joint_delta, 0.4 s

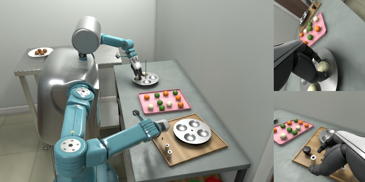R joints 84 99 -78 128 119 -38 11, 408 -277 80, -16 59 -79, 97 25 0, 26, tips 15 18 124, 15 76 126, 6 43 75. L joints 93 87 -82 128 101 -52 -37, 428 288 45, 16 6 -98, -34 94 0, 16, tips 15 -25 125, 15 -68 126, 7 -44 65. Torso joints 196. Base. Camera 211 -1045 793, 13 83 -54, 99 -16 -2

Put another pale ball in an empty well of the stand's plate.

R500500500500500500500499t500500500i500500500m500500500 L519496524501518468515504t501503500i500497500m500500500
